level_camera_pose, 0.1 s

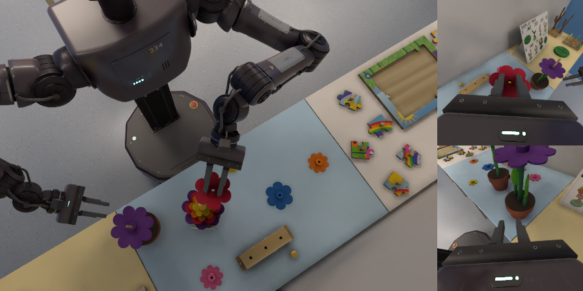R -350 1006 79, 81 58 -12, -15 0 -99, 24. L -10 803 115, -20 56 -81, -97 0 24, 25. Base. Camera 1127, 0 96 27, 100 0 0
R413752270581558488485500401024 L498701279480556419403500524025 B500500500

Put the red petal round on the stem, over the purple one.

R412752270 L485700273477556421404500528000
